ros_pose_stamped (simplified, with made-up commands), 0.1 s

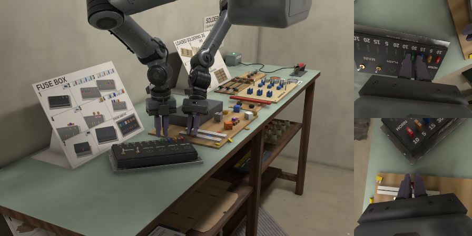R 282 -60 41, -13 55 -83, 97 23 0, 12. L 319 97 85, -2 -2 -100, -71 -70 3, 14. Base. Camera -436 1377 649, 45 -83 -33, -88 -48 1
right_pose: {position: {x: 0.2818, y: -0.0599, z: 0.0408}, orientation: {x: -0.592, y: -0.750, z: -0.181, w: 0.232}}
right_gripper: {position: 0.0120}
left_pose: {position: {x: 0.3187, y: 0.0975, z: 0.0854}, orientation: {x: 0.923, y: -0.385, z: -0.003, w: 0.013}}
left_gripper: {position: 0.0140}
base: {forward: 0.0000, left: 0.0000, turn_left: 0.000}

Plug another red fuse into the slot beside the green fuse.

right_pose: {position: {x: 0.2868, y: -0.0606, z: 0.0438}, orientation: {x: -0.592, y: -0.750, z: -0.181, w: 0.232}}
right_gripper: {position: 0.0080}
left_pose: {position: {x: 0.3128, y: 0.1000, z: 0.0904}, orientation: {x: 0.923, y: -0.385, z: -0.003, w: 0.014}}
base: {forward: 0.0000, left: 0.0001, turn_left: 0.000}
